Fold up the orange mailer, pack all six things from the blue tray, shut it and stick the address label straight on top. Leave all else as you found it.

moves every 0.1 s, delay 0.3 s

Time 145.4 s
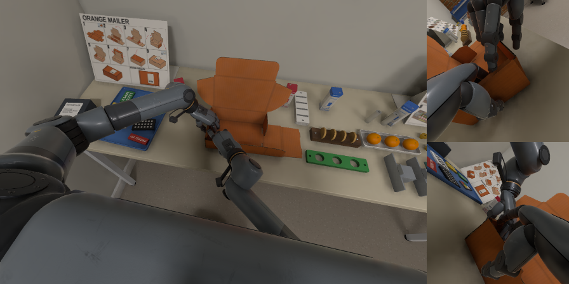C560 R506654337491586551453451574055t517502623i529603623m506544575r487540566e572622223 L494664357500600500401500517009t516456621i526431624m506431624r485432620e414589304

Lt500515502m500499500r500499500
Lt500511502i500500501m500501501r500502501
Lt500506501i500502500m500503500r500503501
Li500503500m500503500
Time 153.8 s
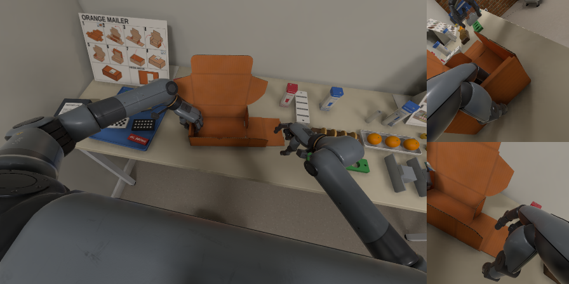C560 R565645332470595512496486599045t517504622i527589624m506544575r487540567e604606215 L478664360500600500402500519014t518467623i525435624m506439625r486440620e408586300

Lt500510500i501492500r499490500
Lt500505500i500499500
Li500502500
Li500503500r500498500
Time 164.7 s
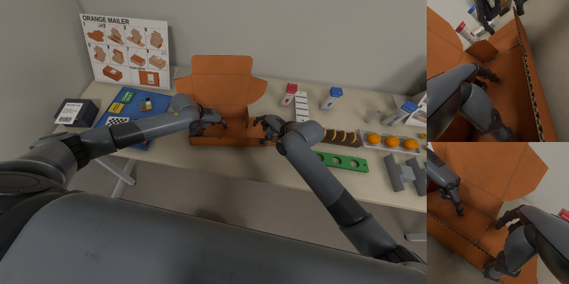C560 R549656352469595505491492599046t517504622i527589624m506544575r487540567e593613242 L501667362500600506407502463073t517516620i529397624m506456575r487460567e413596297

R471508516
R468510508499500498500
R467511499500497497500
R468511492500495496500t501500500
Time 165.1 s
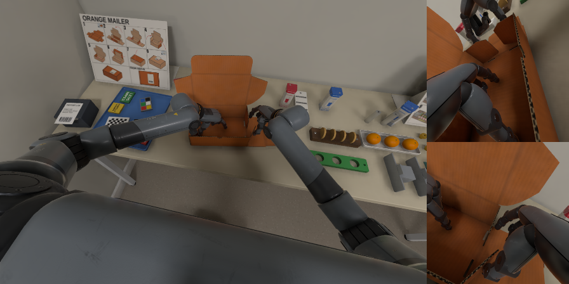C560 R542657363470595501502500600046t516503622i527589624m506544575r487540567e584614254 L501667362500600506407502463073t517516620i529397624m506456575r487460567e413596297

R472511484500494496500t502500500
R477507482501493497500i500501499
R490497493506493497500
R502487506511494498500
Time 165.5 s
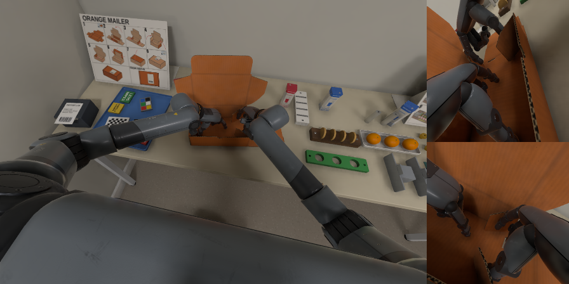C560 R529660360474597499497500600045t516504622i527588624m506544575r487540567e578616254 L501667362500600506407502463073t517516620i529397624m506456575r487460567e413596297

R508482513514494498500t502496500
R512482515515493498500
R517483513514492498500 Lt501492502
R522486511513491498500i500499501e528490497
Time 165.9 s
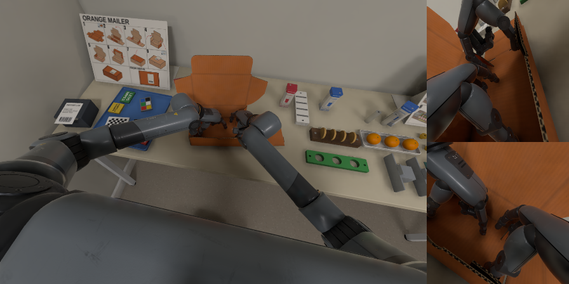C560 R526657359478597508487489598045t517505622i527589623m506544575r487540567e581616251 L501667362500600506407502463073t517516620i529397624m506456575r487460567e413596297

R527488509512490499500t499500500
R529489508510490499500
R520493506506493499500
hold
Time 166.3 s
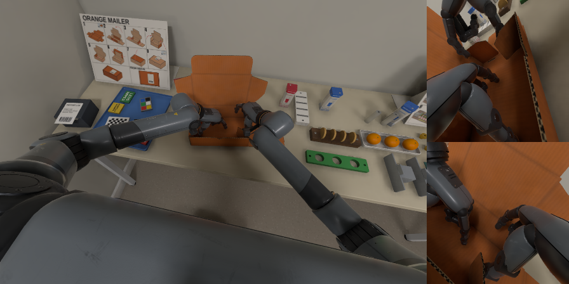C560 R533649364479594526474469591047t518503622i527589624m506544575r487540567e592612249 L501667362500600506407502463073t517516620i529397624m506456575r487460567e413596297

L496517499i499513503
hold
hold
hold
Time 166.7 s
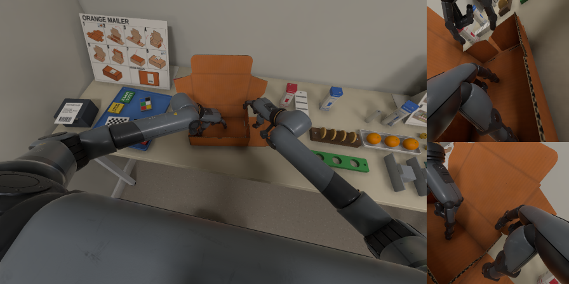C560 R540646365477592531466463586046t517504622i527588624m506544575r487540567e598608249 L501667362500600506407502463073t517516620i529397624m506456575r487460567e413596297

R500503504
R500504505
R500504505
R500502504500500500500
hold
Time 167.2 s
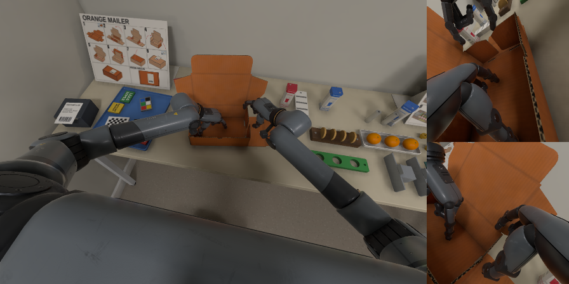C560 R540647365477592531466463587046t517504622i527588624m506544575r487540567e598608250 L501667362500600506407502463073t517516620i529397624m506456575r487460567e413596297

hold
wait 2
R513507502498493499500t500501499i500499498
R525511502497486497500t500506493i500493490
R533512504496484496500t500512486i499489486 Lt501492502
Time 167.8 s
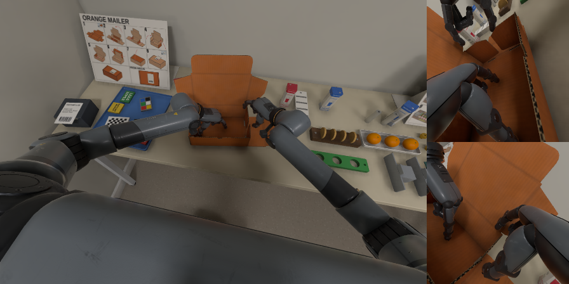C560 R540647366477592531466463586046t517504622i527588624m506544575r487540567e597608250 L501667362500600506407502463073t517516620i529397624m506456575r487460567e413596297

R532513503495485496500t500511495i500496500m500500499r500500499
R533513503495487496500t500499498i500501498m500501500r500501500
R532513504496488495500t500500496i500498495m500501500r500500501e510462522
R532513504496488494500t500499495i500499493m500500501r500500501e500487512
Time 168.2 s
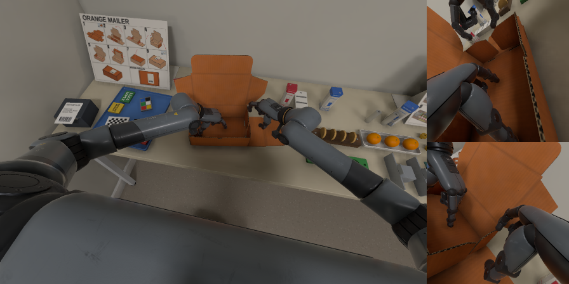C560 R549651365477594523449468580031t517513613i527578613m506544575r487540567e612588260 L501667362500600506407502463073t517516620i529397624m506456575r487460567e413596297

R533516502494487494500t500502495i500498496
R537520502493486493500t500504500i500496499m500499499r500500499
R539522503494486491500t500500499i500499499m500500499
R533520503495488492500t500500499
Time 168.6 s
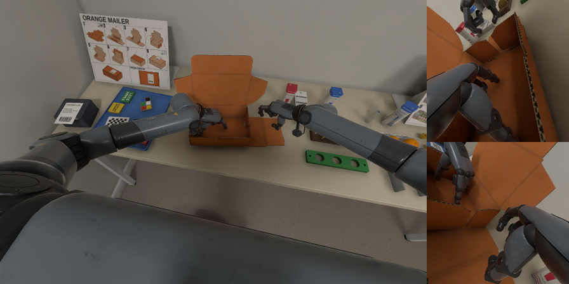C560 R563656365481597514433476571030t517514609i527578610m506544575r487540567e614580267 L501667362500600506407502463073t517516620i529397624m506456575r487460567e413596297

R519512502
R506505502m500500501
R501502502499500499500
hold
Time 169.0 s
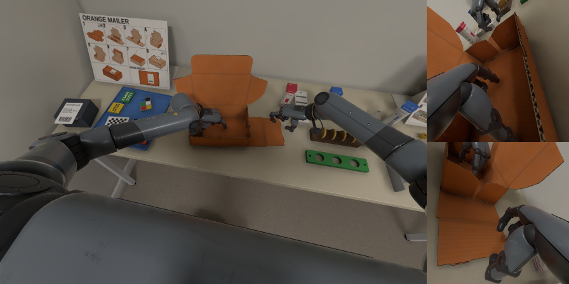C560 R578664365489599504420489558028t517515608i527577609m506544574r487540566e609582272 L501667362500600506407502463073t517516620i529397624m506456575r487460567e413596297

hold
hold
hold
hold
